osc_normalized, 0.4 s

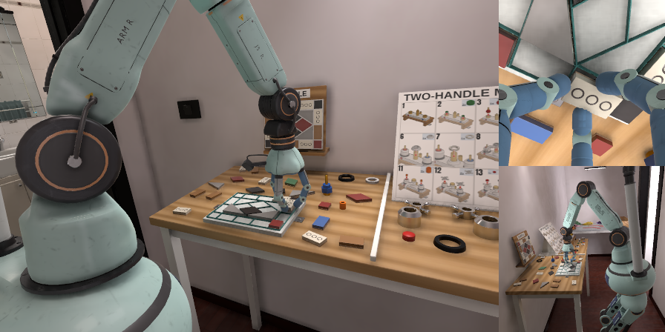R 358 -170 35, 0 -1 -100, 100 0 0, 26, tips 0 -19 146, 19 11 146, -19 11 146. Base. Camera -230 -426 348, 81 49 -30, 49 -87 -11

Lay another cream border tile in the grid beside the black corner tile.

[-0.001, 0.000, -0.029, 0.000, 0.000, 0.000, 0.85, 0.000, -0.013, 0.006, 0.019, 0.007, 0.012, -0.018, 0.008, 0.009, 0.000, 0.000, 0.000]
